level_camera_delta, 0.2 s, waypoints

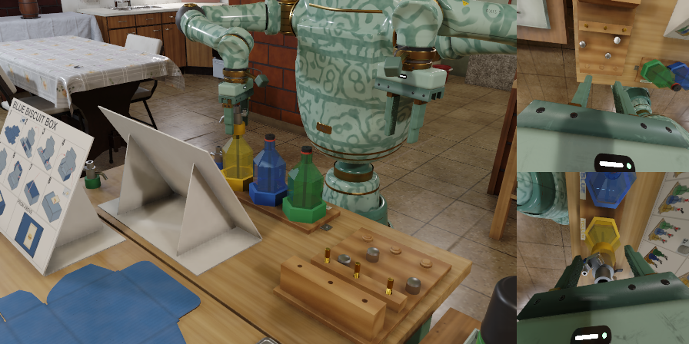R -55 401 1181, 0 100 -1, -42 -1 -91, 75. L 264 283 798, -2 100 0, -62 -1 78, 39. Base. Camera 590, 0 42 91, 100 -1 0

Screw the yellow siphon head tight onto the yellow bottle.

R498499497 L500500500 B500500500
